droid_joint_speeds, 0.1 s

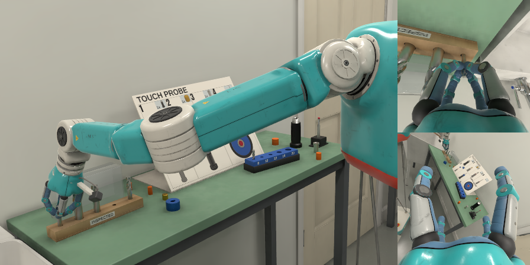R joints 16 37 20 117 -65 86 -122, 378 -257 310, 16 97 -17, 97 -19 -14, 126, tips 0 -73 123, 72 0 123, 0 72 123, -72 0 123. L joints -20 72 20 72 68 -60 -27, 280 815 64, 31 31 -90, -95 4 -31, 4, tips 0 9 122, 8 0 123, 0 -8 123, -9 0 123. Torso joints 515. Base. Camera -744 698 493, 94 -21 -26, -23 -97 -6

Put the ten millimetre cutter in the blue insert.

[-0.01, 0.00, 0.01, 0.00, 0.01, 0.00, -0.01, 0.00, 0.000, 0.000, 0.000, 0.000, 0.000, 0.000, 0.000, 0.000, 0.000, 0.000, 0.000, 0.000, -0.15, 0.11, 0.18, 0.13, 0.08, -0.13, 0.06, 1.00, 0.000, 0.000, 0.000, 0.009, 0.000, 0.010, 0.000, 0.000, 0.000, 0.000, 0.000, 0.000, 0.000, 0.000, 0.000, 0.00]
